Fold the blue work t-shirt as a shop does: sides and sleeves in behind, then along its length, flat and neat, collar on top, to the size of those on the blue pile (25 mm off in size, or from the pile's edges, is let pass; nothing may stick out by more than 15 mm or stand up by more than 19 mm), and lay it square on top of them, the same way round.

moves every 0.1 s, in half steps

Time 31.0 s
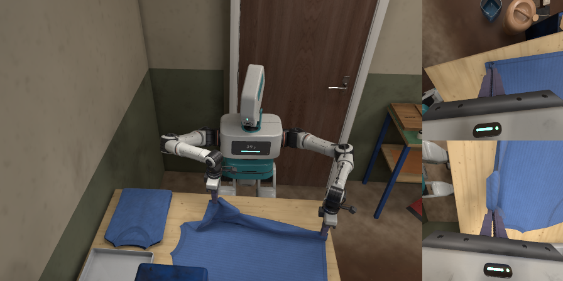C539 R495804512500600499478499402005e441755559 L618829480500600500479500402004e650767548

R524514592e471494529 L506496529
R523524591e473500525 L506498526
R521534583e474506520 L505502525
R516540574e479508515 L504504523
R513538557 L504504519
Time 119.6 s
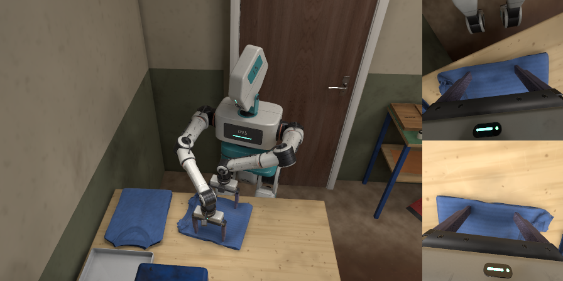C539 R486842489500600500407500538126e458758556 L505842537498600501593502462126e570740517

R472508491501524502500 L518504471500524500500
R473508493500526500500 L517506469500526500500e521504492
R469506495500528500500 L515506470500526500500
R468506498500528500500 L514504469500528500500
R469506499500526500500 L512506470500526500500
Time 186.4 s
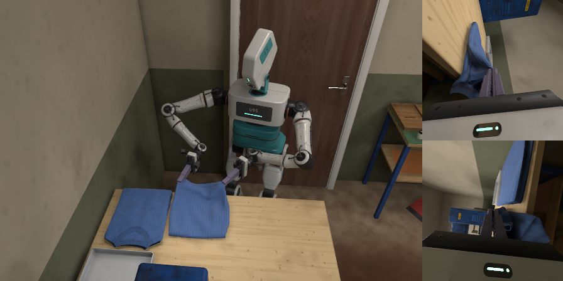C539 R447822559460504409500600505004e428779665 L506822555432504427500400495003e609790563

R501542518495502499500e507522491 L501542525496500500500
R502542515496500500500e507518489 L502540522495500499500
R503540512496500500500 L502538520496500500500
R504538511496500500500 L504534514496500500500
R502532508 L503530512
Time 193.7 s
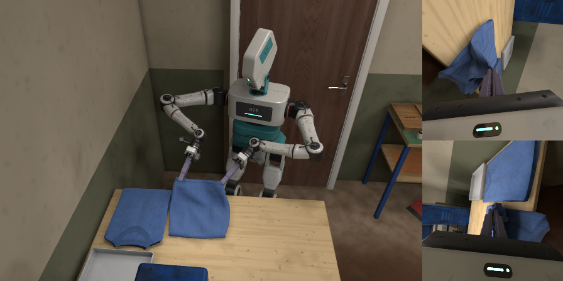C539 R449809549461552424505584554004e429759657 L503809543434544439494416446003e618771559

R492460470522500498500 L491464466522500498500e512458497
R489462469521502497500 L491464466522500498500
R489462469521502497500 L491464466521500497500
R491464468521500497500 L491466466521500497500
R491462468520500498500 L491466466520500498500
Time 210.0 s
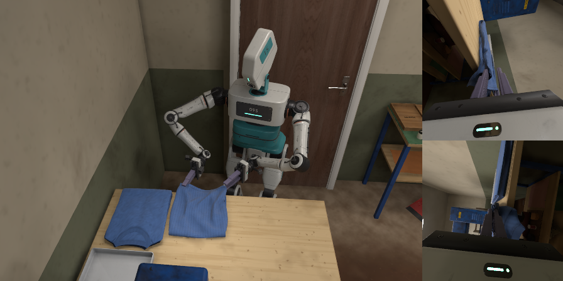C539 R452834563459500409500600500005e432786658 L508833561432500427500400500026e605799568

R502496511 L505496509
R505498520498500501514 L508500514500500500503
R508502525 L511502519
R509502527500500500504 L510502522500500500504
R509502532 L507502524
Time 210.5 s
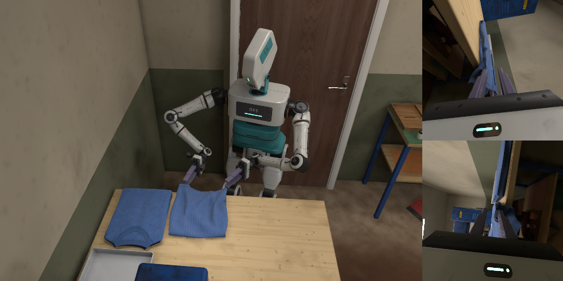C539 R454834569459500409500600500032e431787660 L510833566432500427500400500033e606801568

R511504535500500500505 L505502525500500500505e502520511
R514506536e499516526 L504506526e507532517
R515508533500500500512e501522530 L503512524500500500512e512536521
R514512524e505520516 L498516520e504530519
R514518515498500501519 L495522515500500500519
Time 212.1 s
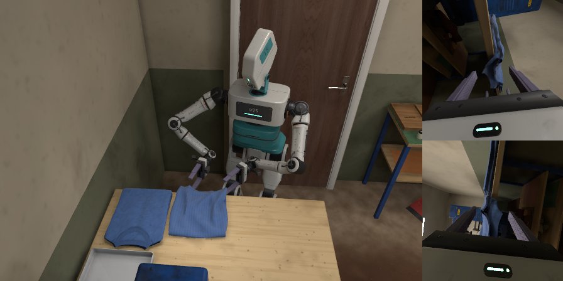C539 R460847577459499409499600500095e435799662 L508847572432500427500400500096e604814577

R489494474502500499504 L486492476500500500504
R486494460500500500500 L478494467
R484496454e503492477 L475498461
R484498456e503492477 L476498463
R485498462500500500487e501492486 L481498467502500499487
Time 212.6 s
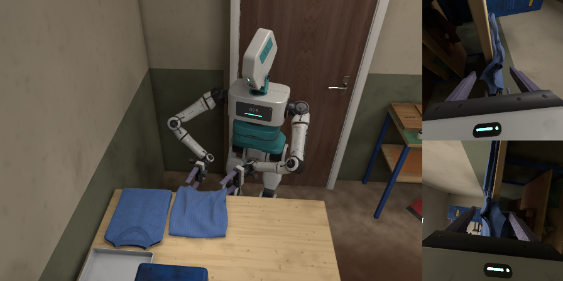C539 R456846567459500409500600500099e436796658 L502846563432500427500400500100e602810575

R490494476 L487494478
R496488489500500500473 L493490488500500500473
R498486497 L498488497
R500486500500500500460 L500486500500500500460
R500488500 L500486500
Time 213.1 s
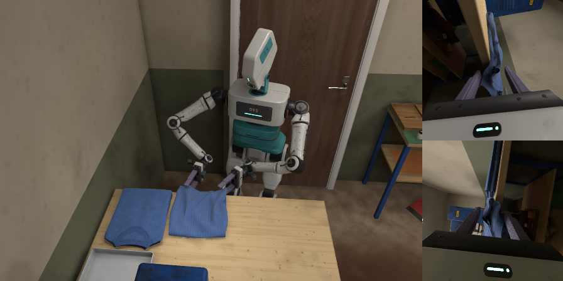C539 R455843563459500409500600500060e435795658 L500843560432500427500400500060e602808574

R498488501500500500488 L500486500500500500488
R500488500 L500488500
R500488500500500500490 L500488500500500500491
R500490500500500500491 L500490500
R500492500 L500492500
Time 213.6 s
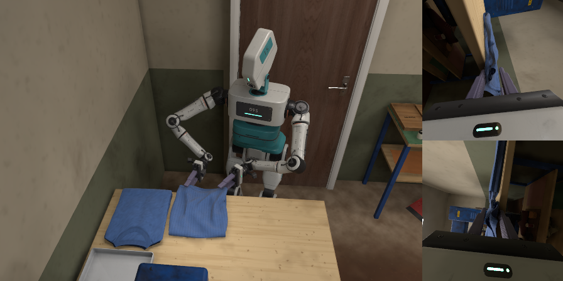C539 R455840563459500409500600500038e434793659 L500840560432500427500400500039e603807573

R500496500
hold
hold
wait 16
R500500504500500500497 L500500500500500500497
R501500509500500500492
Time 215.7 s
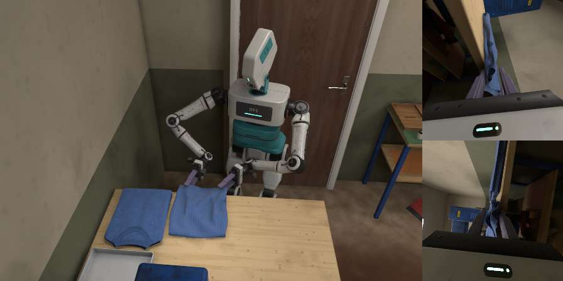C539 R455839564459500409500600500039e434793659 L500839560432500427500400500039e603807572

R500500512 L500502500500500500493
R501502509500500500485 L500502500500500500484
R500506504 L500506500
R500508500500500500490 L500508500500500500490
R500510500500500500490 L500508500500500500490
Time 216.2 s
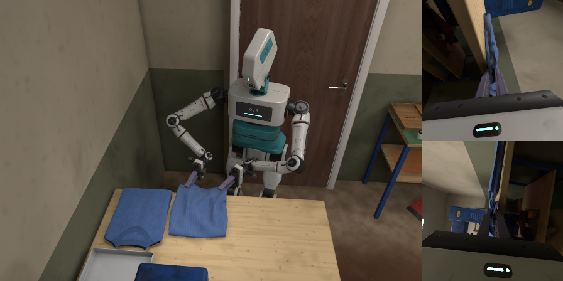C539 R455841565459500409500600500013e434793660 L500841560432500427500400500013e603807573

R500510500500500500493 L500508500500500500493
R502506499500500500493 L500506500500500500493
L500502500500500500493
R500500500
L500500500500500500495
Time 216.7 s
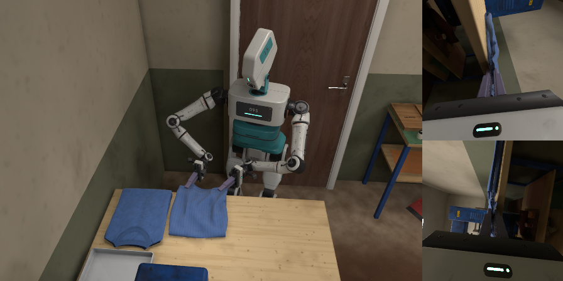C539 R455842565459500409500600500008e434794659 L500842560432500427500400500006e603808573

hold
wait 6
R499490498506500499500 L500490500504500500500e499488491
R499480498512500500500e486470504 L499480498511500498500
R499472498516500500500 L501472497515500498500
R500470496518500499500 L501468497518500499500
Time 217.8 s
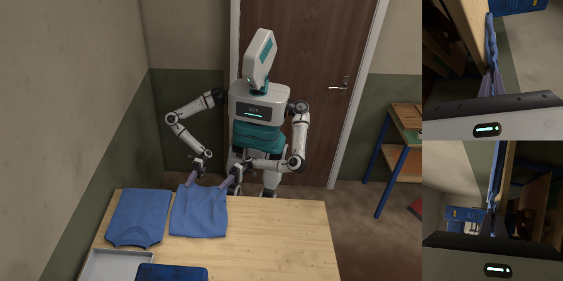C539 R455838565459507409500600508007e432789661 L500838560432506427499400493006e604804571

R500464496518500499500 L500468496518500499500
R500462496520500498500 L499464494520500498500
R499460494521500497500 L499460494521500497500
R498456492521500497500 L499458494521500497500
R499456491522500498500 L499458491522500498500e509460481
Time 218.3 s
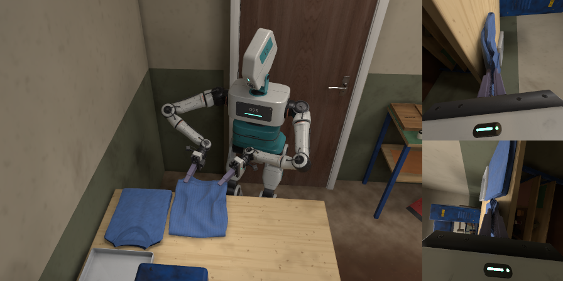C539 R454827563460525412503596526007e428778665 L500828558432522430497404473006e607797566

R500454488524500497500 L500454488524500497500
R499452487524500497500 L499452487524500497500
R499450487524500497500e498450489 L499452487524500497500
R499452487526500496500e500446484 L501450486524500497500
R500452484526500496500 L500450484524500497500
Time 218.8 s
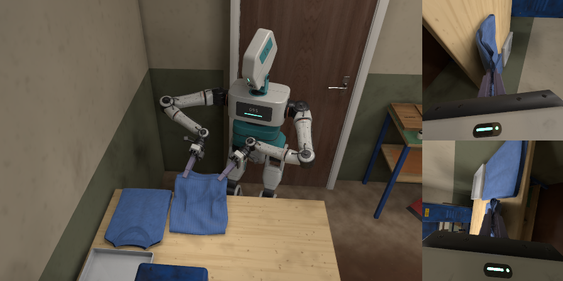C539 R454814560461545420504588548007e427765663 L500814554433538436495412452006e611785561

R498452485524502497500 L498450485524500497500
R498450485521502499500 L498452485522500498500
R500452484520500498500 L500452484520500498500
R500452484518500499500 L500452484518500499500
R498454485517500497500 L500454484518500499500
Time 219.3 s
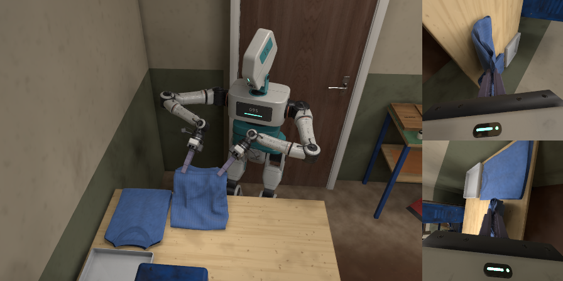C539 R454800555461561431506577564007e429754657 L499801550434551446493424436006e613774559

R501456486515500498500 L500458484515500498500
R498458485515500498500 L499458487515500498500
R500460484513500499500 L499460487515500498500e499466498
R501464486513500499500e516468476 L499464487513500499500e502468499
R500466488512500500500 L500466488512500500500
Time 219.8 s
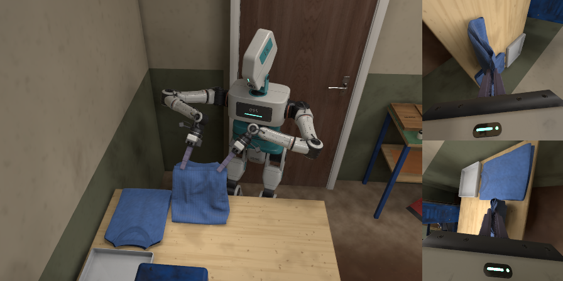C539 R454789551463571440507567574007e433746651 L499790546435560454492434426006e614765558

R498470489511502498500 L500470488511500498500
R499476491509502499500 L501476490509500499500
R499484494504500500500 L499486494
hold
R500500500
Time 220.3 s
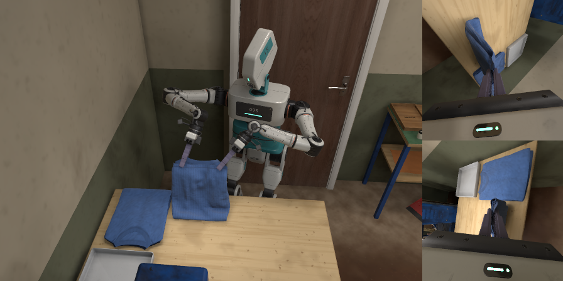C539 R454784549463575445508562578007e436743647 L499784544435563457492438422006e614762558

hold
hold
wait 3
L501500502502500499500
hold
L500498500
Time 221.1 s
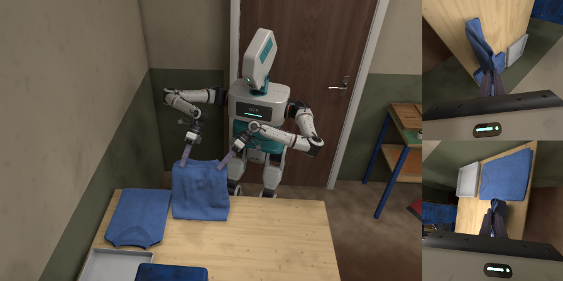C539 R454784549463575445508562578007e436743647 L499785544435563458492439421006e614762558

hold
hold
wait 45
R500492496503500501500 L500492496
R499482491504500500500 L499482491504500500500
R499474487504500500500 L500474488506500499500
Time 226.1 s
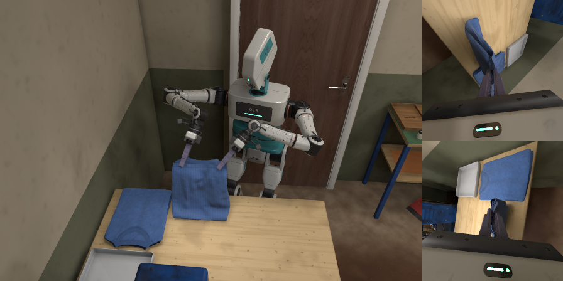C539 R454781548463576446508560579007e437742646 L499782543435564459492440420006e614761558

R498468485504500500500 L499470487506500499500
R501464486507500500500 L501464486506500499500
R501460486509500499500 L501460486507500500500
R501456486509500499500 L502456487507500500500
R500454488509500499500 L501454490509500499500
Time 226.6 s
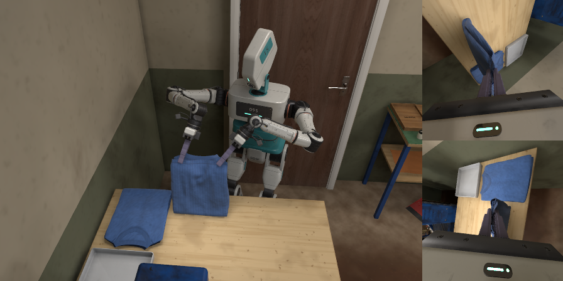C539 R454771544464580452508554584007e442737640 L499772539436567463491446417006e612756559

R502452492509500499500 L500452493511500498500
R502448496507500500500e529466485 L502448496509500499500
R511440503505500501500 L513442502507498500500
R522436506504500500500 L523438507504498500500
R531446510504500500500 L531446510504500500500
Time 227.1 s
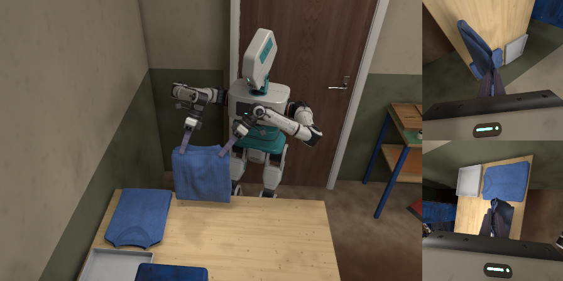C539 R457755544465583457509549587007e450728636 L503756540436570467491452413006e610748560

R537462511504502500500 L536460509504502500500
R539476512 L539476512
R540488516500502500500 L541486515500502500500e538494501
R541492522500504500500 L542494520500504500500
R543494526 L543494521
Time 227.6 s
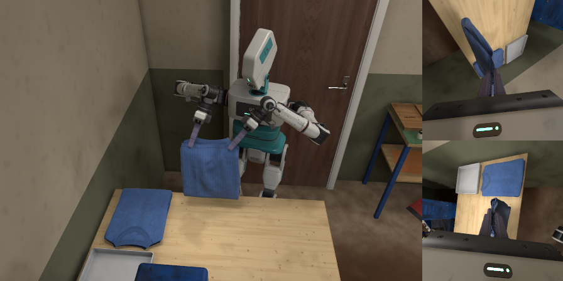C539 R468750548464584459511547587007e455724634 L514751544435570470489452413006e618746561

R547496528500504500500 L545496525502502499500
R546496531e512482505 L546496526502504499500
R547496533500502500500e515470514 L547498528
R546496535502502499500e516468516 L547498528500504500500
R544498535502504499500e515470514 L544498527
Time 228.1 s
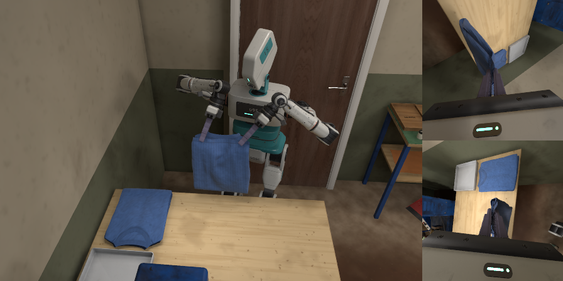C539 R481749557462584460513548587007e458718636 L526750551434570472487452413006e629748561

R542500531e518470515 L541498527502502499500
R539500531e516476511 L538500524502502499500
R535498528500502500500e513484506 L533500525
R529498522e514482508 L528500520502502499500
R525500518e515478514 L523500515
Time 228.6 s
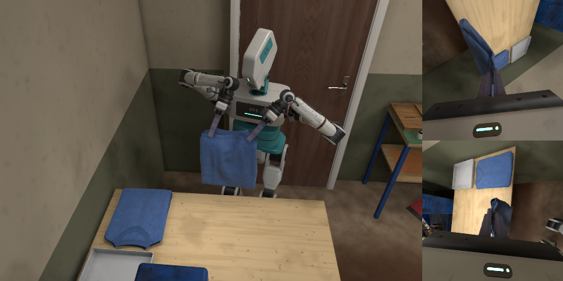C539 R491749564461583460514548587007e462711640 L536750557434570473486453413006e638749563

R513500511502500499500e511484510 L512500509
L504500502
hold
hold
hold
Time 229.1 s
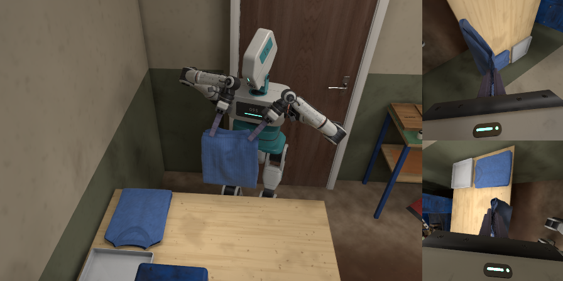C539 R492749565462584461515547587007e463709641 L537750558434570473485453413006e639749564

hold
hold
hold
hold
hold
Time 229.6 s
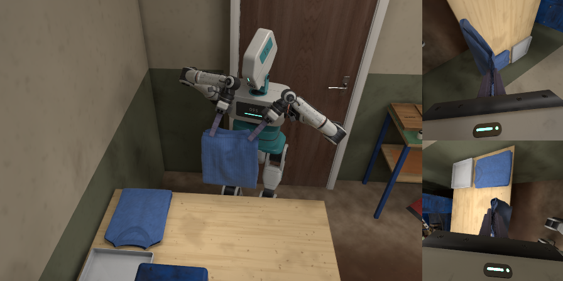C539 R492749565462584461515547587007e463709641 L537750558434570473485453413006e639749564

hold
hold
hold
hold
hold
